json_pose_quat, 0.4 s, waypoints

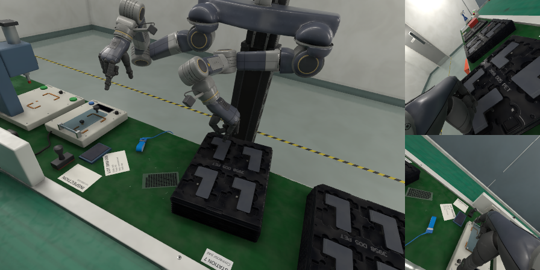R 429 -348 207, 1 0 -100, 100 0 1, 72, tips 15 -12 123, 15 106 124, 6 44 74, -10 40 66, -22 39 59. L 403 53 106, -6 5 -100, 10 -99 -6, 0, tips 22 -44 80, 17 -47 124, 6 -43 75, -10 -40 67, -23 -38 60. Camera 992 221 563, -74 -31 -60, -44 89 9
{"right": {"position": [0.429, -0.348, 0.207], "rotation": [0.002, 0.707, 0.707, 0.002], "gripper": 0.072, "thumb": [0.015, -0.012, 0.123], "index": [0.015, 0.106, 0.124], "middle": [0.006, 0.044, 0.074], "ring": [-0.010, 0.040, 0.066], "little": [-0.022, 0.039, 0.059]}, "left": {"position": [0.403, 0.053, 0.106], "rotation": [0.026, -0.998, -0.052, 0.031], "gripper": 0.000, "thumb": [0.022, -0.044, 0.080], "index": [0.017, -0.047, 0.124], "middle": [0.006, -0.043, 0.075], "ring": [-0.010, -0.040, 0.067], "little": [-0.023, -0.038, 0.060]}}

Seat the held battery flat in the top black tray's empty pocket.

{"right": {"index": [0.016, 0.105, 0.124], "middle": [0.006, 0.043, 0.074]}, "left": {"position": [0.395, 0.043, 0.089], "rotation": [0.100, -0.994, -0.051, 0.004], "thumb": [0.021, -0.044, 0.080], "index": [0.017, -0.048, 0.125], "middle": [0.006, -0.044, 0.075], "ring": [-0.009, -0.040, 0.066]}}
